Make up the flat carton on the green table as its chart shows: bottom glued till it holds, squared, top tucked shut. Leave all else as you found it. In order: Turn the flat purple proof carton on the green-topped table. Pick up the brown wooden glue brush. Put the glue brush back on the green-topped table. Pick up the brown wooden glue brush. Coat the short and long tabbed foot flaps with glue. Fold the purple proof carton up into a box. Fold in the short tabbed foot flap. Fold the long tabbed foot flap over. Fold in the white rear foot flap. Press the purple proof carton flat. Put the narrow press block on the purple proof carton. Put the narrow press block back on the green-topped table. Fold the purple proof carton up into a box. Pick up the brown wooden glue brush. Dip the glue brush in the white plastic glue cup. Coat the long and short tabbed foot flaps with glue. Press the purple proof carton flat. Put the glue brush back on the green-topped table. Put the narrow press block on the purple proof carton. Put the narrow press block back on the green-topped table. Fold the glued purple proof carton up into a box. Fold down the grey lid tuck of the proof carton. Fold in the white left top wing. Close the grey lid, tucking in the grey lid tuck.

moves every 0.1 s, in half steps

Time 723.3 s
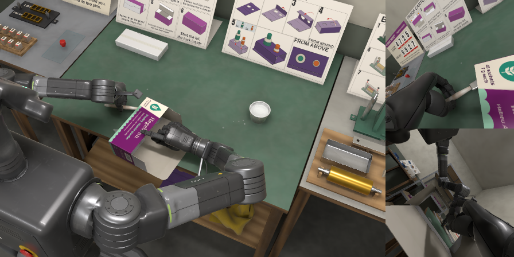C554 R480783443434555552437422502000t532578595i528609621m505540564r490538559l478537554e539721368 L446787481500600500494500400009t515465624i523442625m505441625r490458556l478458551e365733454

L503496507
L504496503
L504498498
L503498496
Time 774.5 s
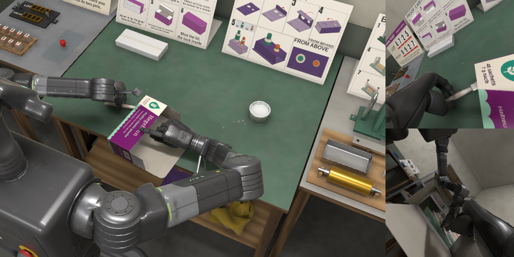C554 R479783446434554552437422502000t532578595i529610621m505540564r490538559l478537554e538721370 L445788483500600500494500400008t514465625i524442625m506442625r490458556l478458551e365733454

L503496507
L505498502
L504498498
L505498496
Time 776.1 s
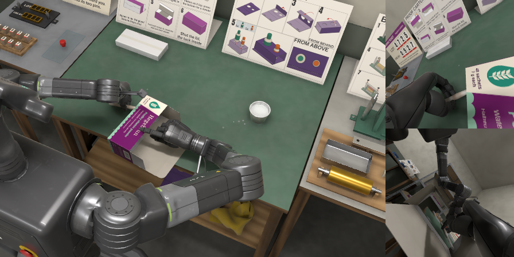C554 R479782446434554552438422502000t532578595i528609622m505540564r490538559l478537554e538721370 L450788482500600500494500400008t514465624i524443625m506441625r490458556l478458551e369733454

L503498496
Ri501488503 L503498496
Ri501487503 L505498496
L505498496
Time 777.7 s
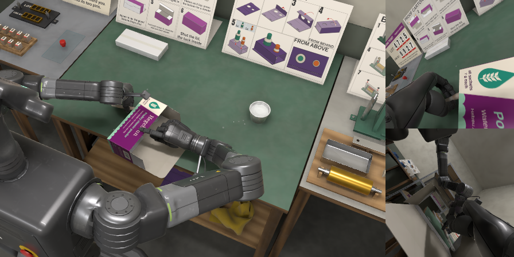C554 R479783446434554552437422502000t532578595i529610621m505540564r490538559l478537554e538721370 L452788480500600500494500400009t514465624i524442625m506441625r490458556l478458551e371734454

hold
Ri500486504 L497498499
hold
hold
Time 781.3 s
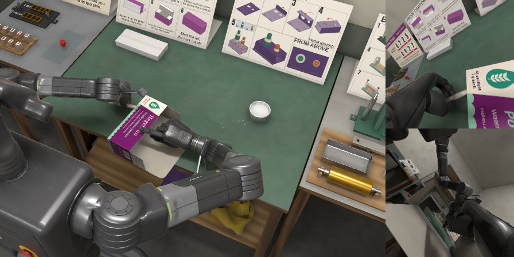C554 R479783446434554552437422502000t532578595i529610621m505540564r490538559l478537554e538721370 L450786481500600500494500400009t515465624i524442625m506441625r490458556l478458551e369733454

L505498496e505494502
L505500496
L505498496
L505498496
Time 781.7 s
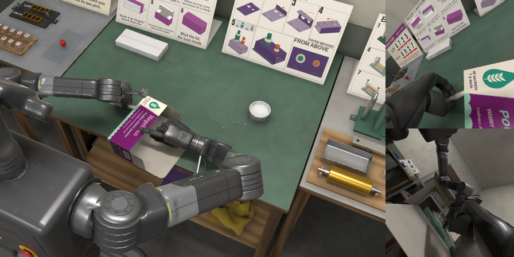C554 R479783446434554552437422502000t532578595i529610621m505540564r490538559l478537554e538721370 L451786480500600500494500400009t515465624i524442625m506441625r490458556l478458551e370732454

L505496496
L505498496
L501498493
L495500489
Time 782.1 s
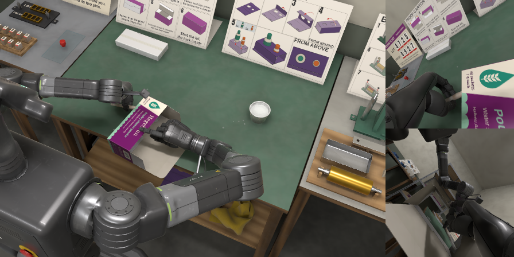C554 R479783446434554552437422502000t532578595i529610621m505540564r490538559l478537554e538721370 L452786479500600500494500400009t515465624i524442625m506441625r490458556l478458551e371732454

L491500486
L487500486
L480500494
Ri500486504 L469502504
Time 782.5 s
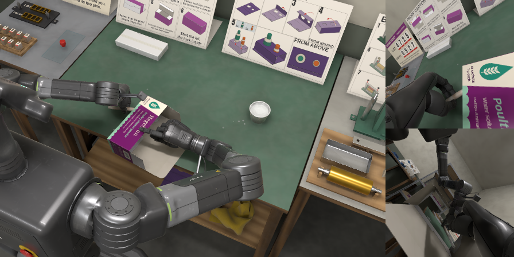C554 R479783446434554552437422502000t532578595i529610621m505540564r490538559l478537554e538721370 L449786478500600500494500400008t516465624i524441625m506442625r490458556l478458551e369733454

L460502510
L459502511t500489496m500506497
L458502513
L461502512
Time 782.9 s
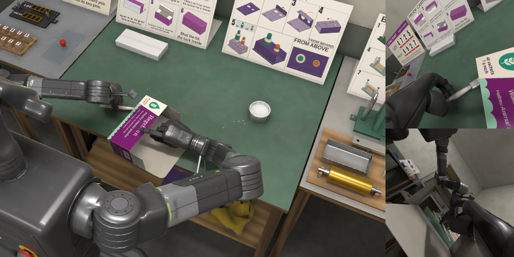C554 R479783446434554552437422502000t532578595i529610621m505540564r490538559l478537554e538721370 L442787480500600500494500400008t516465624i524441625m506442625r490458556l478458551e362733454

L473500508
hold
hold
hold
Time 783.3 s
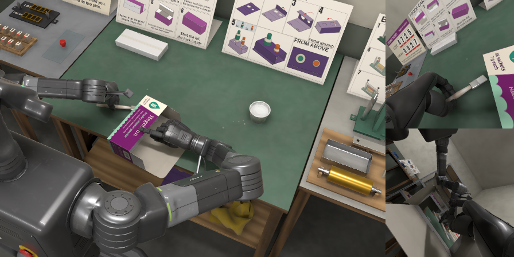C554 R479783446434554552437422502000t532578595i529610621m505540564r490538559l478537554e538721370 L439787481500600500494500400008t516465624i524441625m506442624r490458556l478458551e358732453

R501500497 L480464514500514500500e469470510
R501492497 L465432528500526500500t499489497i499505499m500505498e442448512
R501480497 L465412534502536499500e434438511
R498472496498502496500 L486422522500542500500
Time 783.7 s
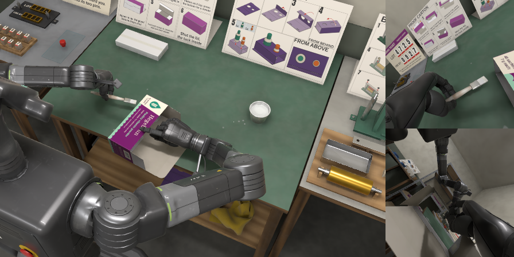C554 R479780446435555552437423502000t532578595i529602624m505540564r490538559l478537554e539720370 L434776485500600500477500403008t515465624i524442626m506442625r490458556l478458551e350725455

R501468493494508496500i499491503 L506434513500544500500
R505470491488516497500i499497501 L517442508500542500500
R506476488481526498500i500506499 L522444505500542500500
R506484488478530500500i500509497 L522444505500542500500
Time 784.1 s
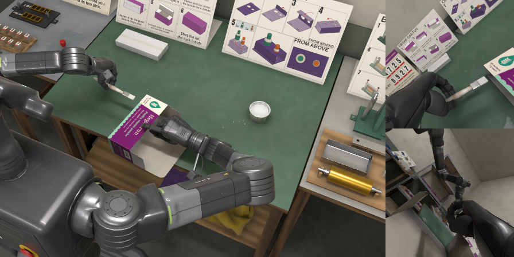C554 R480776444442561554437425517000t532578595i528600625m505540564r490538559l478537554e543715364 L438765487499600500451500413008t515465624i524442626m506442625r490458556l478458551e347718456

R503488488475532499500i500508497 L523444507499542498500
R501488488475532499500i500508497 L521444508499542498500
R501490488474534497500 L521446508500542500500
R501490488472534498500 L520448506502540499500
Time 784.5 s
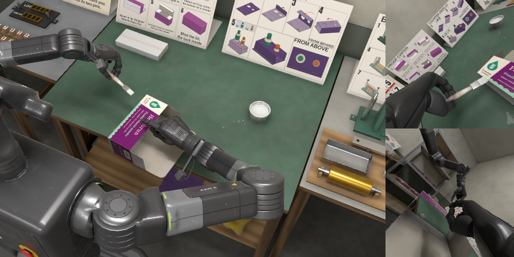C554 R481775443455571554442431543000t532578595i528609622m505540564r490538559l478537554e547712354 L442755489499600500429499430008t515465624i524442626m506442625r490458556l478458551e347713457

R499488489473534499500 L514464502502528499500
R496486491475532499500
R497488493481526498500e503530454
R497490493486518498500e498534463 Le498494501
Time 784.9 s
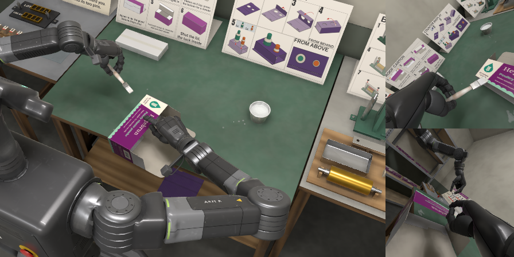C554 R482773441465579550452439563000t532578595i528610621m505540564r490538559l478537554e548715345 L443752489500600500423500437008t515465624i524442626m506442625r490458556l478458551e347711458

R491494495489512501500
R488494497491510500500
R493492494488512499500
R501490493484520499500
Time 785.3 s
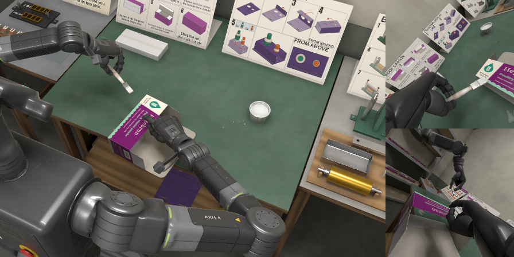C554 R480772440469583546457445571000t532578595i528610621m505540564r490538559l478537554e546728337 L443752489500600500423500437008t515465624i524442626m506442625r490458556l478458551e347711458

R502486495479528499500
R499484498477534498500
R496480500476534496500
R492480502474534497500
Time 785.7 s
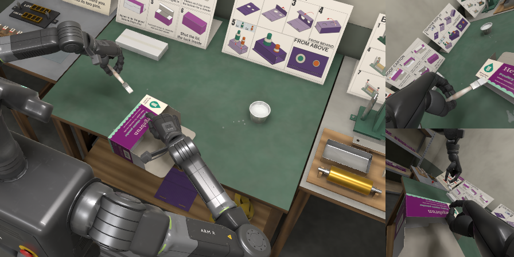C554 R480770439479590538473458586000t532578595i528610621m505540564r490538559l478537554e538742333 L443752489500600500423500436008t515465624i524442626m506442625r490458556l478458551e347711458

R490480502474534497500
R490482502474534497500
R490480502474534497500
R487482506474534497500
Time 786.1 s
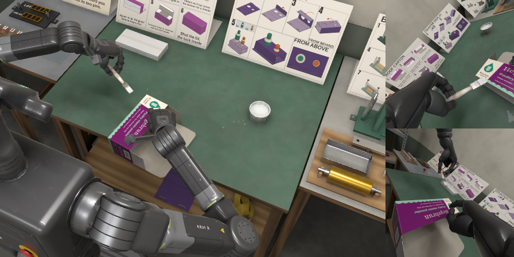C554 R479767440487596525493474596000t532578595i528610621m505540564r490538559l478537554e533748342 L443752489500600500423500436008t515465624i524442626m506442625r490458556l478458551e347711458

R488486512474532497500
R487506524481524498500
R489528534488514497500
R492538526495506498500
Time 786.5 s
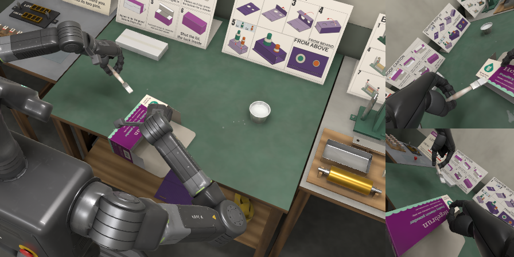C554 R477769445491598516507485599000t532578595i528610621m505540564r490538559l478537554e527752354 L443752489500600500423500436008t515465624i524442626m506442625r490458556l478458551e347711458

R496534511
R500524496
R502516490
R503510488
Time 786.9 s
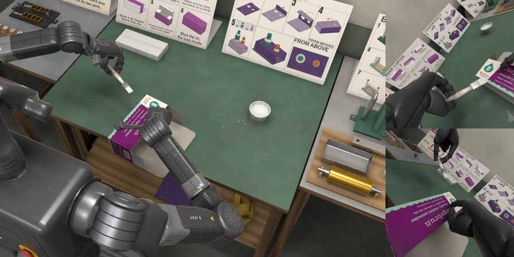C554 R477774445492598516507485599000t532578595i529611621m505540564r490538559l478537554e526754353 L443752489500600500423500436008t515465624i524442626m506442625r490458556l478458551e347711458

R503510488
hold
R502506495i499496502 Lt499489497i499505498m500504498
hold
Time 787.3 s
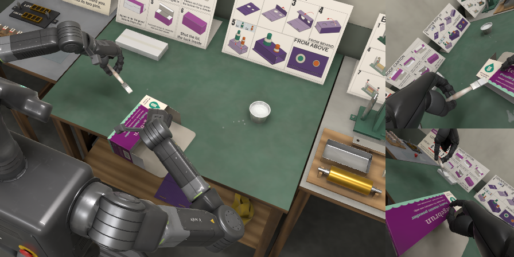C554 R477774444491598517507484598000t532578595i530614620m505540564r490538559l478537554e526754351 L443752489500600500423500436008t515465624i523442626m506442625r490458556l478458551e347711458

Ri498494502
Ri498493502
hold
Ri497493503
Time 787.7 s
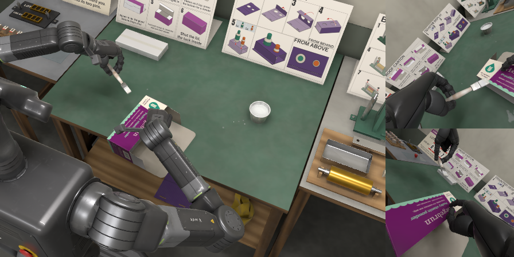C554 R477774444491598517507484598000t532578595i530612620m505540564r490538559l478537554e526754351 L443752489500600500423500436008t514465625i523442625m506441625r490458556l478458551e347711458

L501498497
hold
Ri497493503
hold
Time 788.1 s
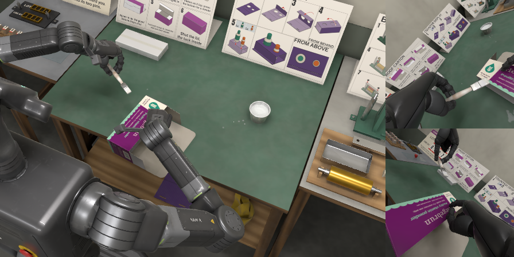C554 R477774444491598517507483598000t532578595i530611621m505540564r490538559l478537554e526754351 L443752489500600500423500436008t514465625i523442625m506441625r490458556l478458551e347711458

Ri496492503
hold
R502506495
R496510486
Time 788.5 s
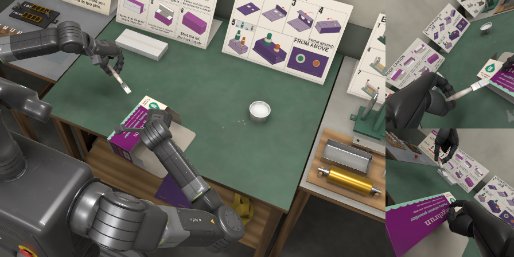C554 R477774443491598517507483598000t532578595i529611621m505540564r490538559l478537554e526754351 L443752489500600500423500436008t514465625i523442625m506441625r490458556l478458551e347711458

R489514477498500501500i497492502
R485520467
R484524466498502501500
R486526467497502499500
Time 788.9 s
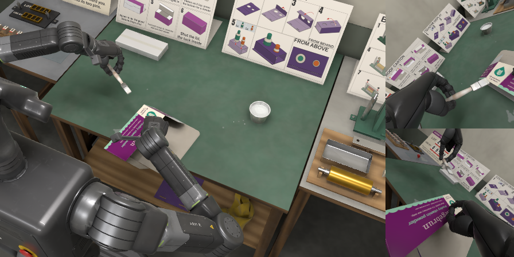C554 R474778438491598518507483598000t532578595i526603623m505540564r490538559l478537554e525756347 L443752489500600500423500436008t514465625i523442625m506441625r490458556l478458551e347711458

R481520469502502499500i501503499
R482520471502500499500i502506498
R483522473503500501500
R485526474503500501500i501504499
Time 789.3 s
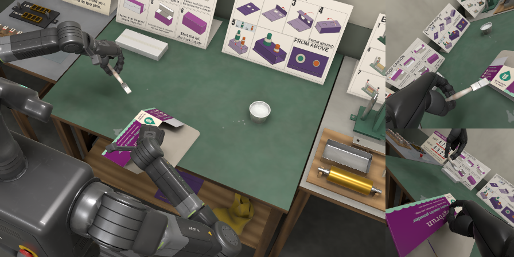C554 R471782433491598519508482598000t532578595i528609621m505540564r490538559l478537554e524759342 L443752489500600500423500436008t514465625i523442625m506441625r490458556l478458551e347711458

R486530476 L501498497t501489496m500506497
R488532479503500501500
R489532481504500500500
R490534485
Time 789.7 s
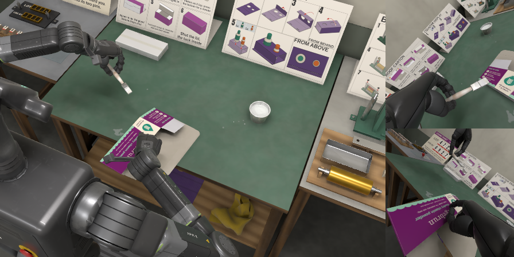C554 R468788429491597521508479598000t532578595i528610621m505540564r490538559l478537554e522761336 L443752489500600500423500436008t515465624i523442625m507442624r490458556l478458551e347711458

R491536486503500501500
R493536490503500501500
R496534491503500501500
R497530495
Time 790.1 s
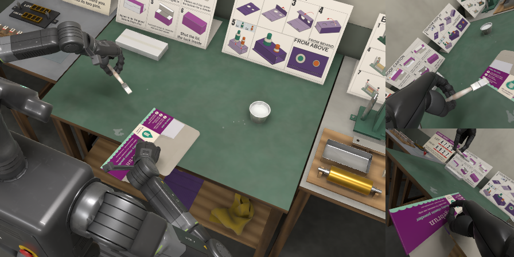C554 R467795428490597523508478597000t532578595i528610621m505540564r490538559l478537554e520763332 L443752489500600500423500436008t515465624i523442625m507442624r490458556l478458551e347711458

R499528498503500501500
R509520518
R521512539e507496528
R529508557i500497502e511492546
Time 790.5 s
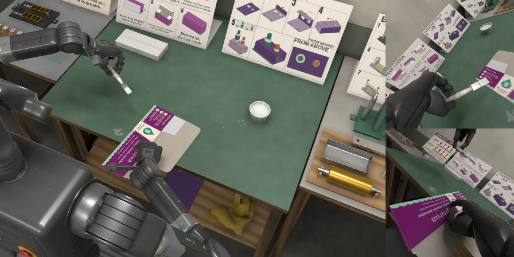C554 R469798432490596525508476597000t532578595i530613620m505540564r490538559l478537554e519763332 L443752489500600501423500436008t515465624i523442625m507442624r490458556l478458551e347711458

R532506562i499496502e509490551
R533506564i498495502e505492548
R534506563i498494502e503490549
R534506562i497495502e503490549
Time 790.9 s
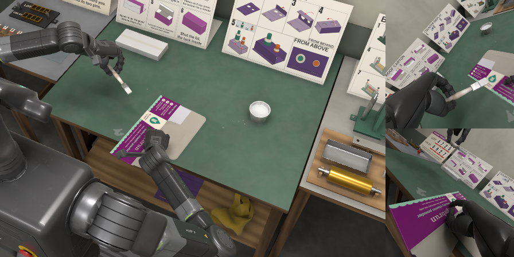C554 R474797444489596525507475597000t532578595i531612620m505540564r490538559l478537554e521761340 L443752489500600500423500436008t515465624i523442625m507442624r490458556l478458551e347711458

R534506562i497495502e502490550
R532506562i497495502e500490551
R532506562i497494502e500488551
R532508562e498486552
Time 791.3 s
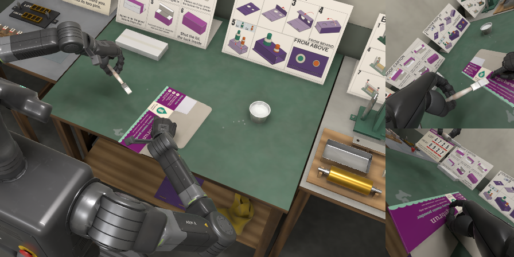C554 R480797456489596526507475597000t532578595i530610621m505540564r490538559l478537554e521759349 L443752489500600500423500436008t515465624i523442625m507442624r490458556l478458551e347711458

R533508560i496495502e497486550 Lt502489497m499505499
R524508542e497488537
hold
hold
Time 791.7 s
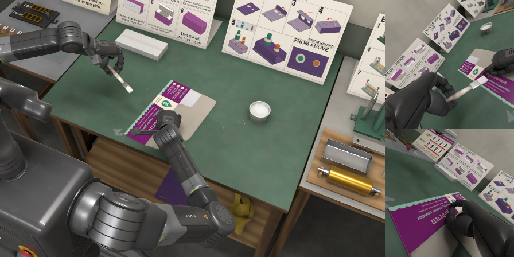C554 R483797463489596526507475597000t532578595i528609621m505540564r490538559l478537554e521757356 L443752489500600500423500436008t516465624i523442625m506442625r490458556l478458551e347711458

hold
hold
R502504499 L516502482500514500500
R502500499i498496502 L529508464500528500500
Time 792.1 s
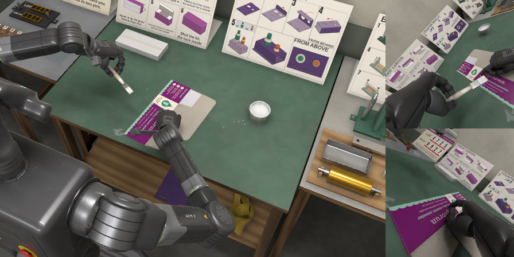C554 R483797463489596526507475597000t532578595i528609621m505540564r490538559l478537554e521757356 L445752487500600500420500441008t516465624i523442625m506442625r490458556l478458551e348711458

R500496500 L541512452500538500500
R500490500 L541512452500540500500
R501472497i499498501 L541512452500540500500
R508450489i499498501 L540512450500540500500
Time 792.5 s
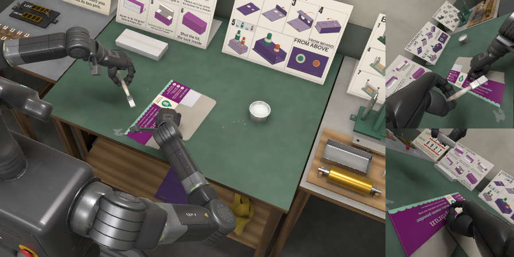C554 R483794463490597524508477597000t532578595i527607623m505540564r490538559l478537554e521756356 L453755478500600500407500463008t516465624i523442625m506442625r490458556l478458551e352713459

R528436465i501501499 L540510448500540500500t500489496m500505497
R549436439i502503499 L540510448500540500500
R563442424i502503498 L540510448500540500500
R567444422i501502499 L540510450500538500500
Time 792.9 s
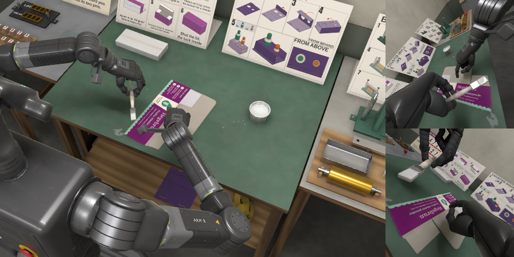C554 R492783452490597524508477597000t532578595i529609622m505540564r490538559l478537554e530751348 L460757469500600500401500489008t515465624i523442625m506442625r490458556l478458551e358715460

R569446421 L540510450499538498500
R566446420e558430417 L538512453499538498500e541506503
R566446420e554420413 L523508469499526498500
R563450419
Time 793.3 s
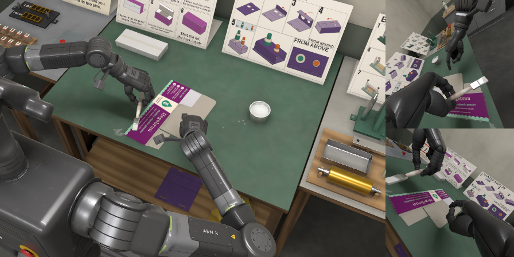C554 R505773437490597524508477597000t532578595i529610621m505540564r490538559l478537554e541738332 L467759462500600500400500510008t515465624i523442625m506442625r490458556l478458551e365716460

R564456416
R565462412 L497498499
R565464412
R564466410
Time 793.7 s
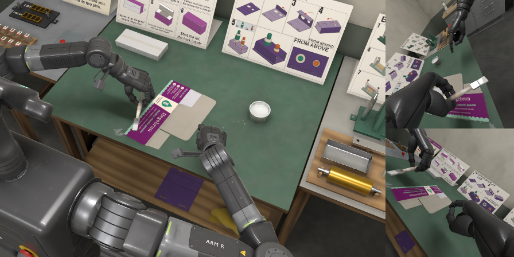C554 R518766420490597524508477597000t532578595i529610621m505540564r490538559l478537554e546719313 L467759462501600500400501509008t515465624i523442625m506442625r490458556l478458551e365716460

R564468410
R564468410
R561470414 L496498500501500502500
R555472416
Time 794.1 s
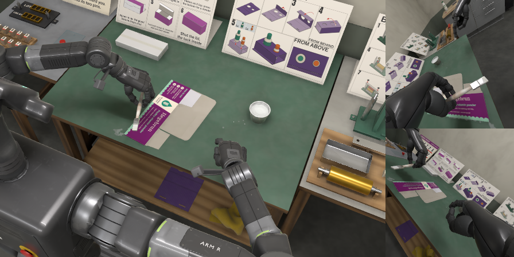C554 R530760403490597524508477597000t532578595i529610621m505540564r490538559l478537554e544692298 L466759461500600500400500509008t515465624i523442625m506442625r490458556l478458551e365716460

R540480444 L497498499
R520488473
hold
hold
